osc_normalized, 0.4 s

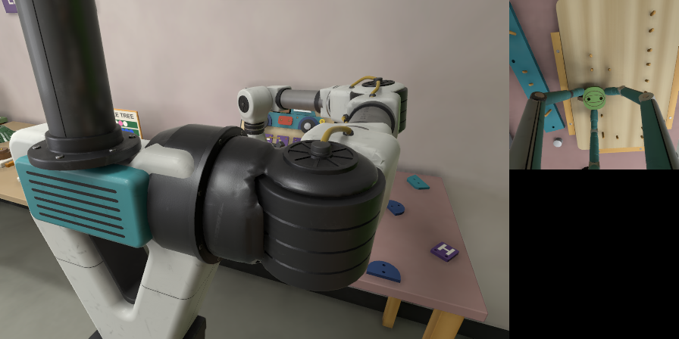R 592 54 35, 0 -1 -100, -82 58 0, 46, tips 0 -29 199, 25 15 199, -25 15 199. Base. Camera -178 -231 546, 83 31 -47, 34 -94 -1

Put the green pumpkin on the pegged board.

[0.003, 0.000, -0.056, 0.000, 0.000, 0.000, 0.64, 0.000, 0.000, 0.000, 0.000, 0.000, 0.000, 0.000, 0.000, 0.000, 0.000, 0.000, 0.000]
